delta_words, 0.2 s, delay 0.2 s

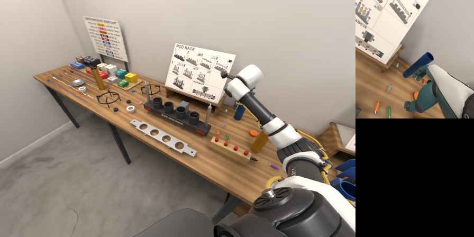R 324 433 573, 0 100 0, 58 0 81, 66, tips 15 6 125, 24 87 125, 6 87 126, -10 40 66, -21 39 60. Base. Head -28 42. Camera 658, 1 69 72, 100 -1 0

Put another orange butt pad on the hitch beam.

R right 56 down 36 near 10 cw 17 open 1t500499500i500500500m500500500r500500500l500500499 B500500500
